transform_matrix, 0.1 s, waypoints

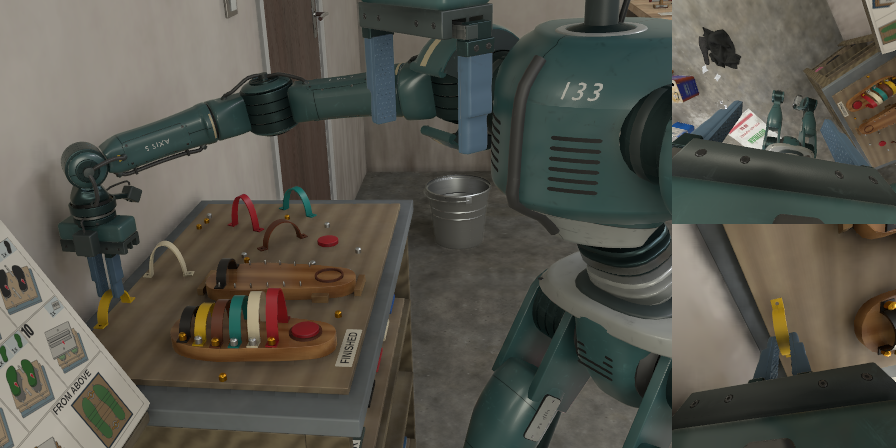R 546 -506 73, 0 -1 -100, -71 71 0, 16. L 390 146 443, 0 0 -100, 0 -100 0, 110. Base. Camera 745 638 605, -44 -81 -38, -86 50 -7
right matrix: -0.709 -0.705 -0.002 0.546 -0.705 0.709 -0.006 -0.506 0.006 -0.003 -1.000 0.073; gripper: 0.016
left matrix: 1.000 0.001 0.000 0.390 0.001 -1.000 -0.001 0.146 0.000 0.001 -1.000 0.443; gripper: 0.110
base: 0.000 0.000 0.000

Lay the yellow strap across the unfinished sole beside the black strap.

right matrix: -0.710 -0.705 -0.003 0.483 -0.705 0.710 -0.002 -0.502 0.004 0.001 -1.000 0.106; gripper: 0.012
left matrix: 1.000 0.001 0.001 0.390 0.001 -1.000 0.000 0.147 0.001 0.000 -1.000 0.443
